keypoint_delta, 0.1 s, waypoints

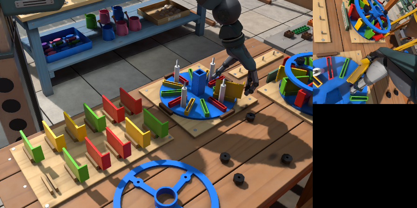R 233 602 832, -30 95 3, 92 30 -25, 96, tips 16 -10 124, 21 102 126, 4 100 126. Base. Camera 680, 0 64 77, 100 0 0

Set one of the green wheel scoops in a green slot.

R492435487499501501499501502t499499500i500501500m500504500 B500500500
